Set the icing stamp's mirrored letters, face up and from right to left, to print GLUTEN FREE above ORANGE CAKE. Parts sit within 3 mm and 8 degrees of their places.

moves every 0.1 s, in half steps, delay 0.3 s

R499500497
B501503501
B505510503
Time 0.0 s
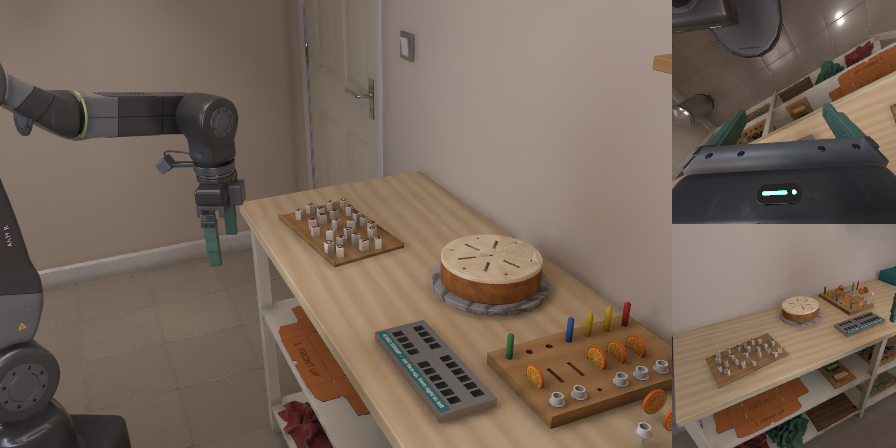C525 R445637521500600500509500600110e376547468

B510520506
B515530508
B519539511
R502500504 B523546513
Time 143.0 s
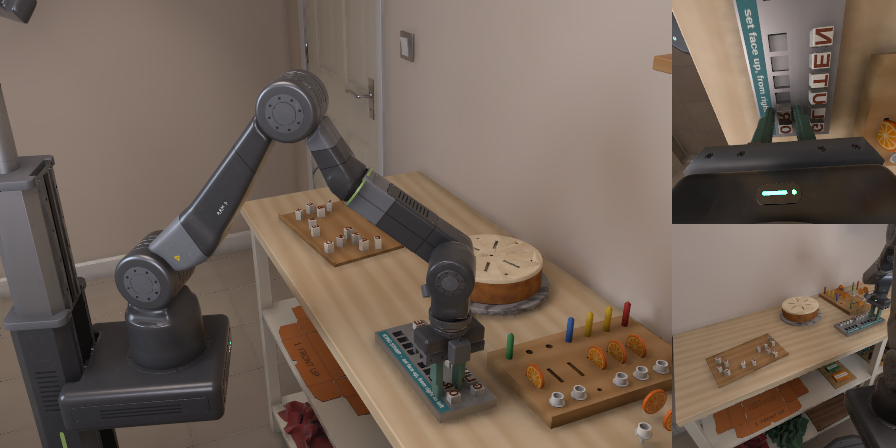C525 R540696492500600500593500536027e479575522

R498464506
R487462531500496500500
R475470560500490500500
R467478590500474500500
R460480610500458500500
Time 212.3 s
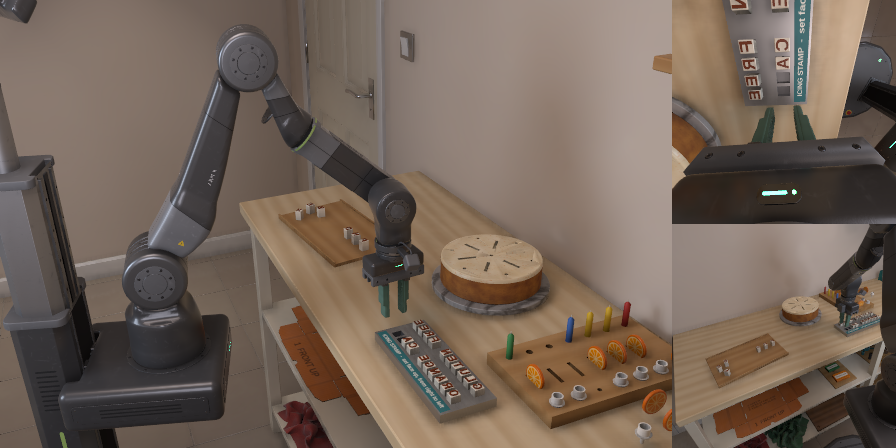C525 R519687550501600500410501457027e455559552

R453494618502480501500
R452496616502480501500
R453496615502480501500
R455498616500478500500
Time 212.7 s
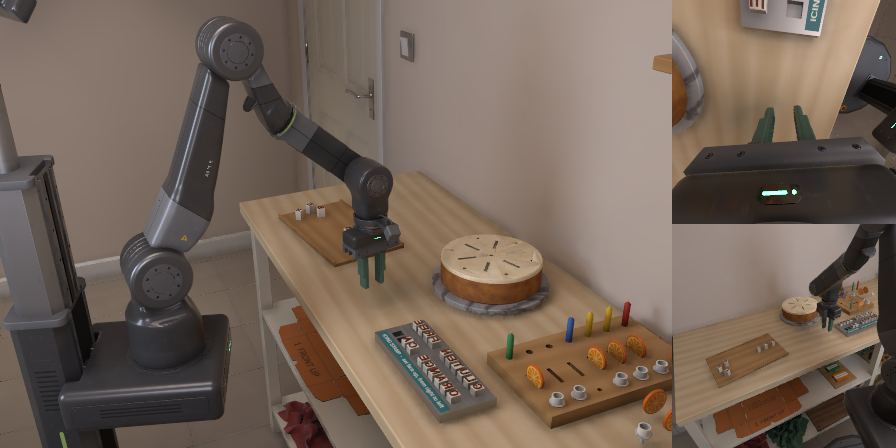C525 R509685575500600500417500444027e448557562

R456498617501478498500
R453498618503480500500
R455500616502480501500
R455500616502480501500
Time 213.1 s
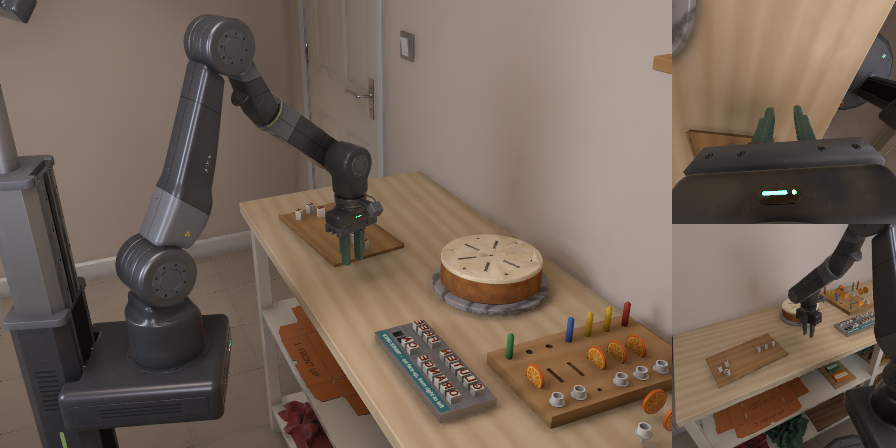C525 R500684600501600499427500432027e443558572

R455500616502480501500
R453500615502480501500
R453502615502480501500
R455502616502480501500
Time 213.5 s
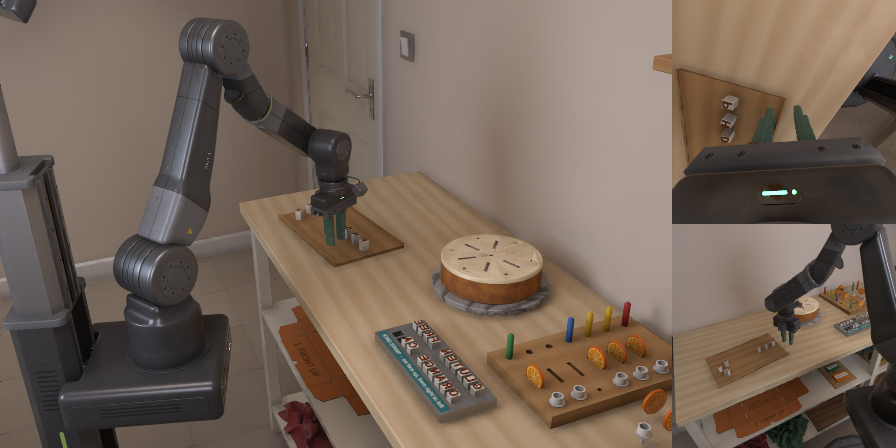C525 R490684625500600499437500422027e439562583

R456504615502480501500
R456506615501480498500
R454506613501480498500
R454506610502482501500
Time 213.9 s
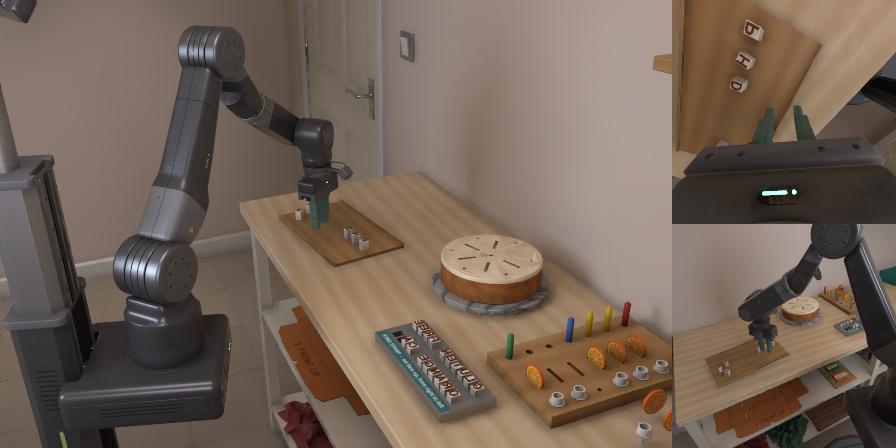C525 R481685651500600499450499413027e435568597

R460508600502486501500
R467510582502490501500
R475512560
R485510540
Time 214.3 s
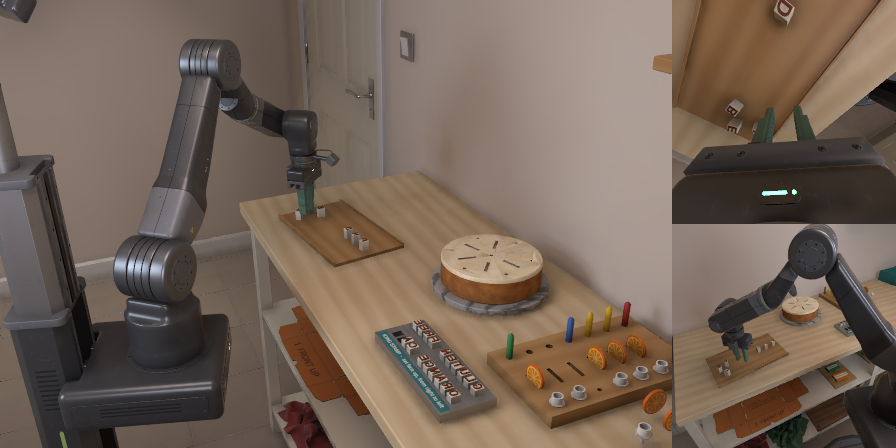C525 R471687675500600499462499407027e432578610

R493506518
hold
hold
hold
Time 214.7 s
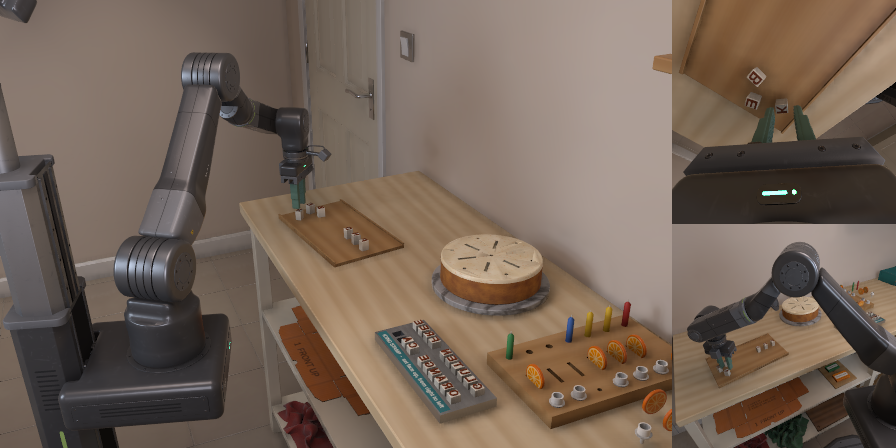C525 R467689687500600500465500406027e430583616

hold
R500498497
R500498494
hold
hold
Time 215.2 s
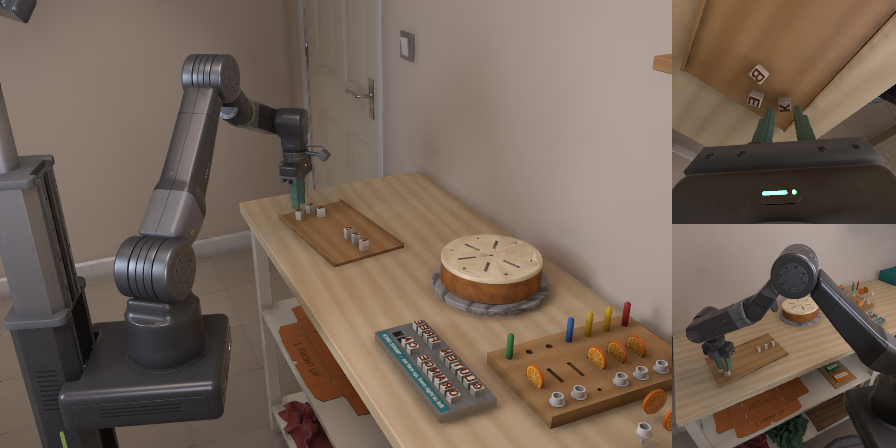C525 R467689687500600500465500406027e430583616

hold
R501512498
R501526498
R501528498
R500520497501500498486
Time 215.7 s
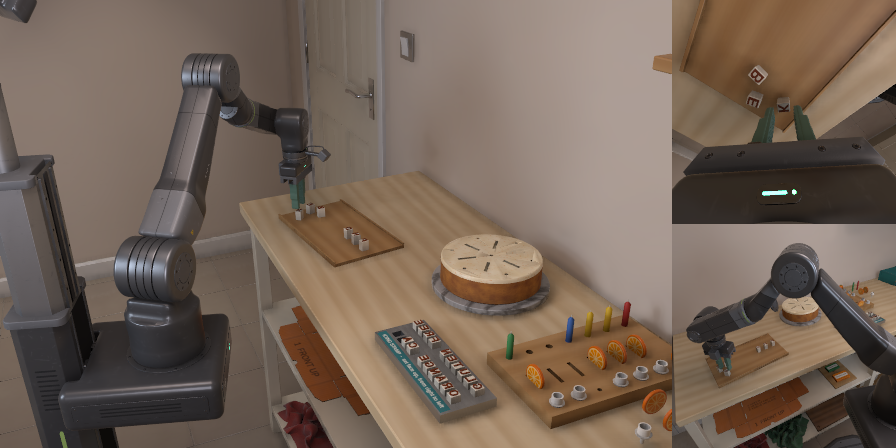C525 R467689687500600500465500406027e431584616

R500512497
hold
hold
hold
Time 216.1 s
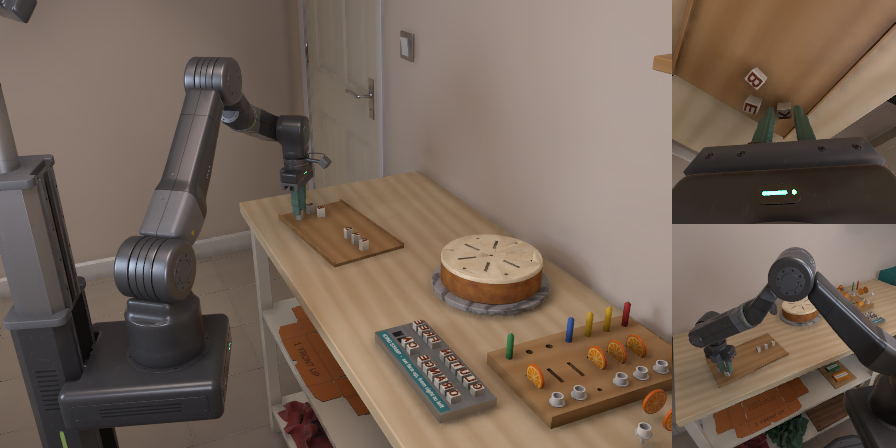C525 R467695687500600500465500406027e431585618

R498500499
R498500499500500500493
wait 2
R500478497
R501456496
R504446485
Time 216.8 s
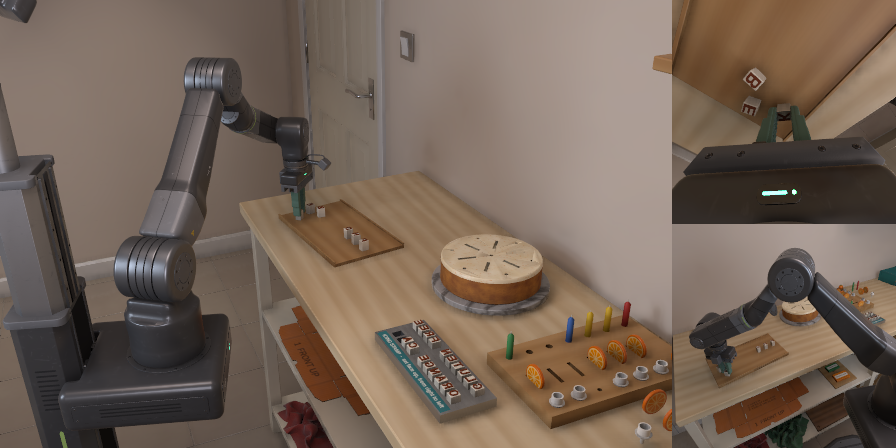C525 R467695687500600500465500406019e431586618

R510454472500506500500
R523468438500524500500
R535476409500546500500
R543480387500570500500
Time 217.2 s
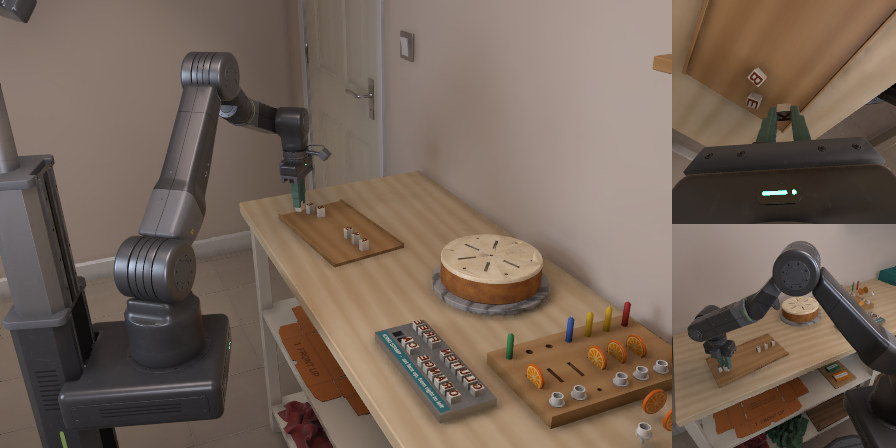C525 R468686684500600500464500407019e431580613

R545486381499588502500
R545490378499598502500
R545490378498600499500
R545492378498600499500
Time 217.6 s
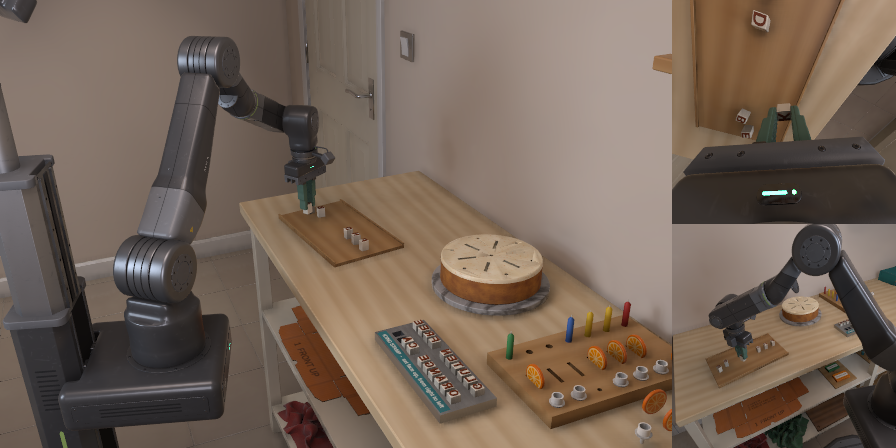C525 R477682662500600501425500434019e434570599

R545494378500600500500
R546496380500600500500
R545496378499598502500
R545496378499598502500
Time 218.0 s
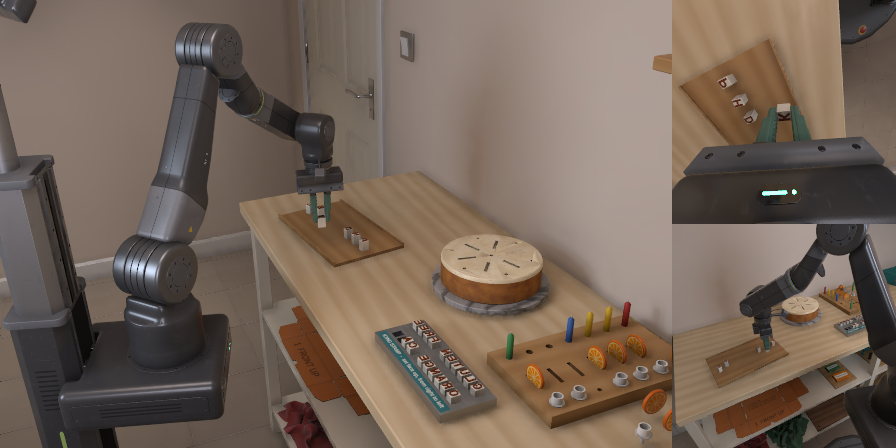C525 R486681636500600501400500503019e437562585

R545498378498600499500
R545498378498600499500
R546500380498598499500
R546500380500598500500
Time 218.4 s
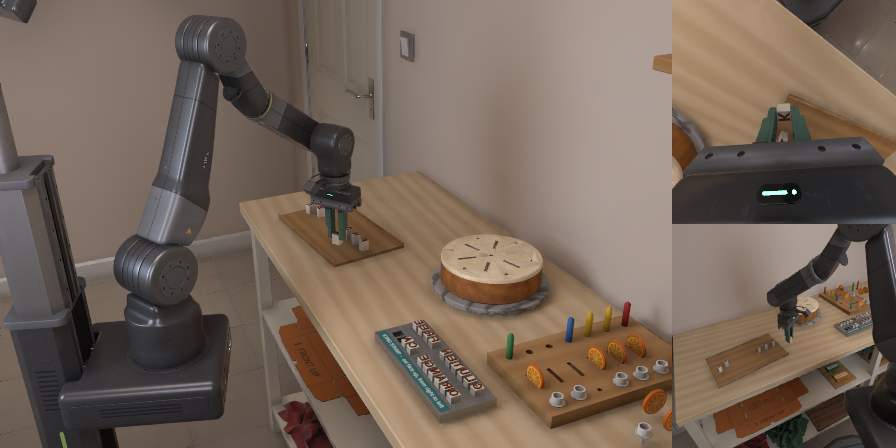C525 R497680607500600500435500576019e440558573

R545502378500600500500
R545502378497600500500
R546504380497598500500
R546506380498598499500
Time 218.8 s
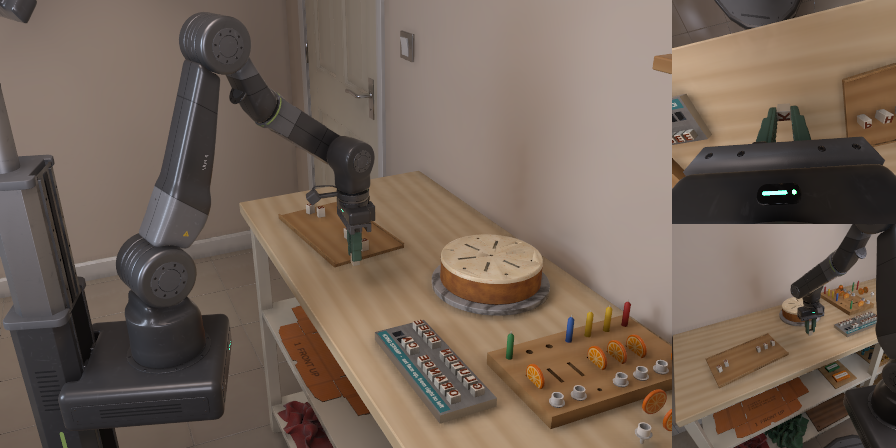C525 R506681585500600501494499600019e444556562

R546508380498600499500
R546510380498596499500
R545512384500588500500
R540514400500566500500
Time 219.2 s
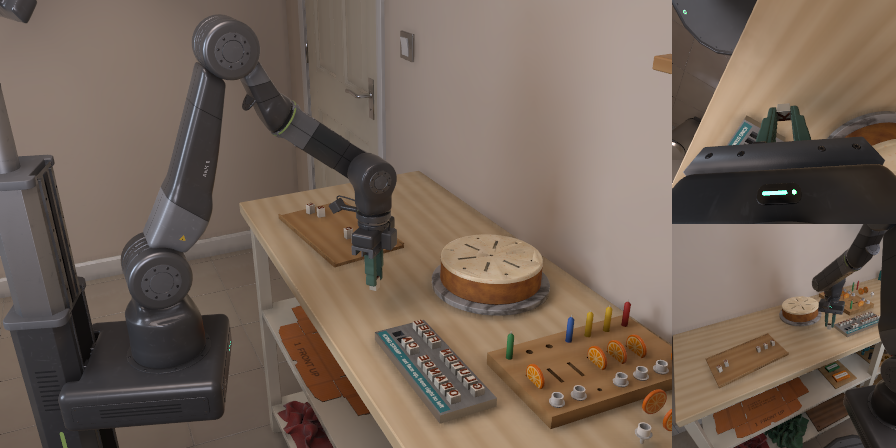C525 R515682559500600500562500578019e451557553

R531516419498542499500
R521518447498520499500
R512518471
R505512488
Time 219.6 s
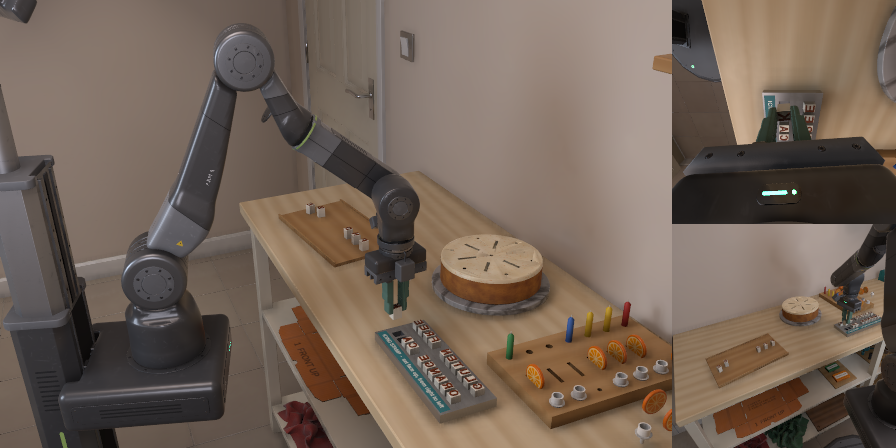C525 R523685537500600501592500538019e459560545

hold
hold
hold
hold
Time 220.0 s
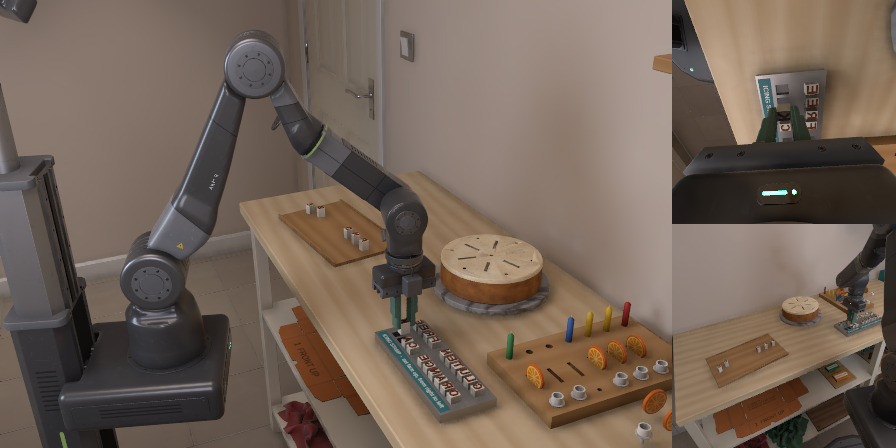C525 R525688533500600500593500536019e463562543

hold
R497498503
hold
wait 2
R497502500
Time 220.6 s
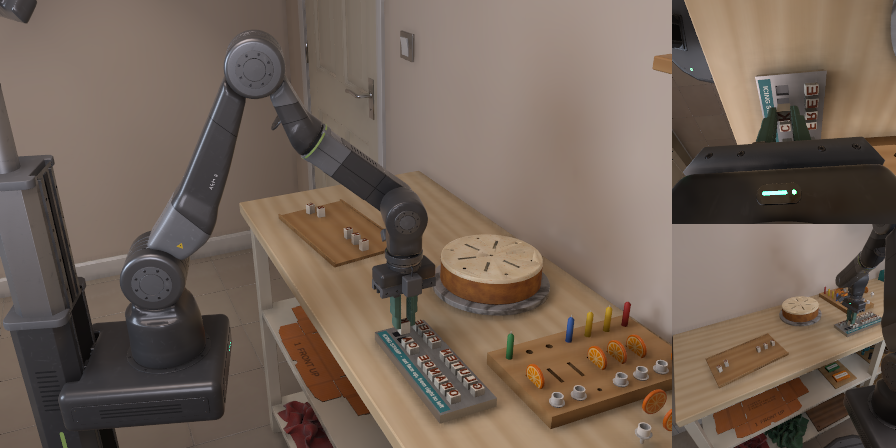C525 R525688533500600500593500536019e463562543

R496506499
R496510499
R497510500
R497510500
R497510500
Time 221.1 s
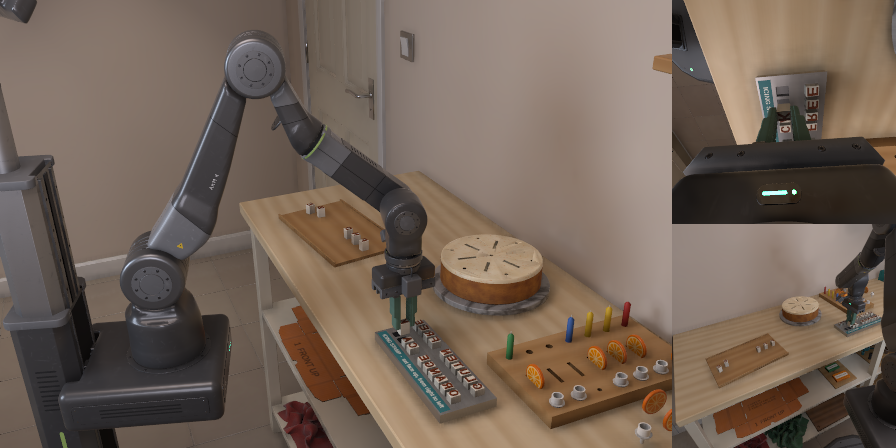C525 R525689533500600500593500536019e463562543

R497510500
R497510500
R497510500
R497510500
